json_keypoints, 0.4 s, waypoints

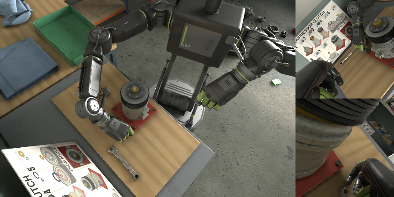R 574 -172 15, 0 1 -100, -4 100 1, 14, tips 17 27 106, 17 67 107, 6 43 74, -10 40 66, -22 39 60. L 424 94 245, 0 -1 -100, -77 64 -1, 21, tips 16 -22 106, 17 -72 108, 6 -44 74, -10 -40 66, -21 -39 59. Camera 811 -13 799, -49 -13 -86, -37 93 7
{"right": {"points": [574.1, -173.9, 135.2, 574.4, -189.3, 15.0, 572.9, -155.7, 15.4], "thumb": [17.0, 26.7, 106.0], "index": [17.5, 67.5, 107.4], "middle": [6.1, 43.4, 73.9], "ring": [-9.8, 40.0, 66.0], "little": [-21.7, 38.8, 59.8]}, "left": {"points": [424.1, 95.6, 365.0, 408.5, 107.5, 244.9, 439.9, 81.2, 245.2], "thumb": [16.4, -22.0, 106.3], "index": [16.7, -72.1, 107.7], "middle": [6.3, -43.9, 73.9], "ring": [-10.1, -40.2, 65.8], "little": [-21.1, -39.3, 59.3]}}

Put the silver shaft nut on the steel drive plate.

{"right": {"points": [573.9, -174.1, 124.7, 574.2, -189.6, 4.5, 572.7, -156.0, 4.9], "thumb": [17.7, 26.7, 105.9], "index": [17.4, 67.5, 107.2], "middle": [6.1, 43.4, 74.0], "ring": [-9.8, 40.0, 66.1], "little": [-21.6, 38.8, 59.8]}, "left": {"points": [424.1, 95.6, 365.1, 408.3, 107.8, 244.9, 440.1, 81.0, 245.2], "thumb": [16.4, -21.3, 106.1], "index": [16.9, -72.6, 107.7], "middle": [6.3, -43.6, 73.2], "ring": [-10.1, -40.2, 65.9], "little": [-21.5, -39.3, 58.8]}}
